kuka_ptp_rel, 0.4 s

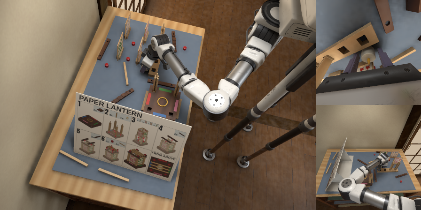R joints -72 81 102 121 -67 -72 -37, 689 54 831, 25 -7 -96, 27 96 0, 54. Torso joints 674. Base. Camera 575 753 1852, 1 -44 -90, -97 -21 10

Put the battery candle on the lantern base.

PTP_REL {A1 0.04, A2 -0.02, A3 0.00, A4 -0.05, A5 -0.02, A6 0.00, A7 0.04}
GRIP(17.5)
